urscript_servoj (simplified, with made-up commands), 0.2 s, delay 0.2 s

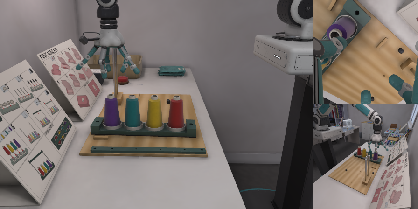R joints -1 48 73 0 59 107, 716 19 214, 0 0 -100, -27 -96 0, 85, tips 0 -56 147, 111 -36 131, 27 38 147, -28 39 147, -112 -36 130. Torso joints 729. Base. Camera 562 1058 471, -1 -94 -35, -100 1 1
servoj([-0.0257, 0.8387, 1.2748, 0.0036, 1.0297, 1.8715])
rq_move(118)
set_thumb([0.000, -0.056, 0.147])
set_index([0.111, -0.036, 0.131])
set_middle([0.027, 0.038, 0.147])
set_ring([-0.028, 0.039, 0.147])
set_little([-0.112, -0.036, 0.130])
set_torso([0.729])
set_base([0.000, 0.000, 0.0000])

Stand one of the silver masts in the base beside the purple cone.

servoj([0.0220, 0.8192, 1.2540, 0.0027, 1.0710, 1.8043])
rq_move(172)
set_thumb([0.000, -0.041, 0.147])
set_index([0.113, -0.037, 0.129])
set_middle([0.016, 0.023, 0.147])
set_ring([-0.017, 0.023, 0.147])
set_little([-0.113, -0.037, 0.130])
set_base([0.000, 0.000, -0.0001])
